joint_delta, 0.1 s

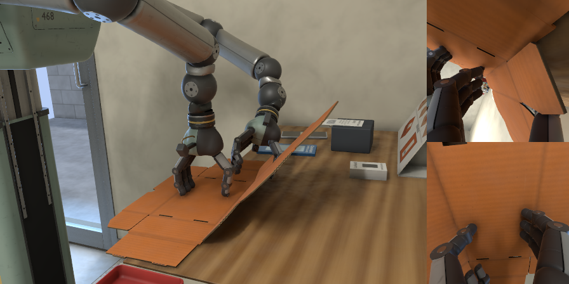R joints 83 5 -111 91 -68 -8 -2, 447 24 780, 1 0 -100, -100 4 -1, 78, tips 0 -48 144, 23 49 146, 0 48 146, -23 49 146. L joints 56 47 -81 82 -43 27 -38, 539 106 808, 0 -81 -58, 94 20 -28, 59, tips 0 41 145, 23 -36 146, 0 -36 146, -23 -36 146. Torso joints 737. Base. Camera 792 -760 1135, -36 89 -28, 93 37 -5

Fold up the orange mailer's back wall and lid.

R492500494493506497497483t500508501i500495500m500494500r500495500 L470537505568558446452484t500492499i500500500m500500500r500500500 B500500500
